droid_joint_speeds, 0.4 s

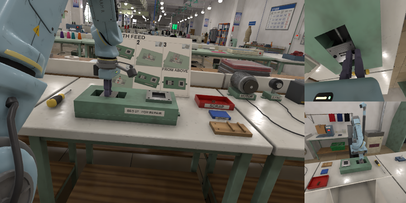R joints 9 32 9 104 -20 51 -93, 560 -19 78, 1 0 -100, -99 13 -1, 7. Torso joints 436. Base. Camera -56 -173 298, 93 -1 -36, 3 -100 8

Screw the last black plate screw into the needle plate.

[-0.43, 0.01, -0.56, -0.03, 0.40, 0.03, 1.86, 1.00, 0.000, 0.000, 0.000, 0.000]
